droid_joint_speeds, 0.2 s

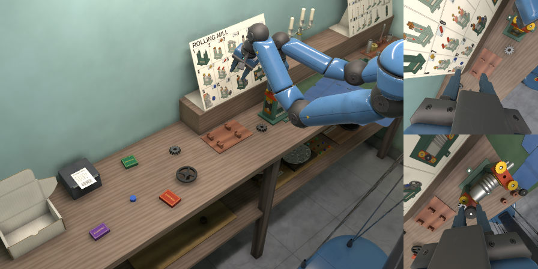R joints -19 49 54 0 -104 52, 664 -14 180, 0 0 -100, -54 -84 0, 26. L joints -4 43 90 0 -111 -69, 696 177 317, 39 -2 -92, -88 -30 -36, 44. Torso joints 757. Base. Camera -272 1177 1224, 57 -48 -67, -64 -77 1

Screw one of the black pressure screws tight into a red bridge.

[0.00, -0.01, 0.02, -0.02, 0.00, -0.04, 0.49, 0.00, 0.00, 0.00, 0.00, 0.00, 0.00, 0.53, 0.000, 0.000, 0.000, 0.00]
